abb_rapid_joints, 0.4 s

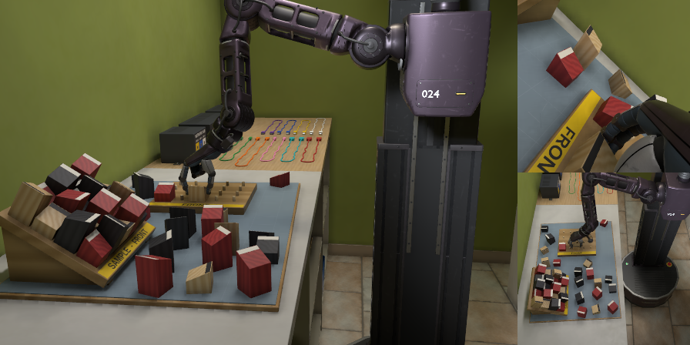R joints 7 113 -73 118 27 -47 150, 182 -558 56, 0 -1 -100, 5 -100 1, 34, tips 13 16 104, 20 62 105, 5 62 105, -8 35 47, -18 35 43. Torso joints 669. Base. Camera 1262 -177 393, -95 -20 -25, -20 98 -2
MoveAbsJ [6.6,113.2,-73.3,118.2,27.4,-47.1,150.0], vmax, fine, tool0;
g_MoveTo 33.9;
Set_thumb [13.4,15.6,104.2];
Set_index [20.2,62.3,105.3];
Set_middle [5.5,62.1,105.0];
Set_ring [-8.0,35.4,47.5];
Set_little [-18.1,34.8,42.9];
Set_torso [668.5];
Set_base [0.0,0.0,0.0];

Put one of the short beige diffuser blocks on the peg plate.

MoveAbsJ [6.5,110.8,-73.6,116.5,26.5,-47.3,150.2], vmax, fine, tool0;
g_MoveTo 19.5;
Set_thumb [16.3,46.7,93.5];
Set_index [18.5,46.2,101.4];
Set_middle [4.4,47.5,100.5];
Set_ring [-8.6,35.9,46.9];
Set_little [-17.6,34.1,43.5];
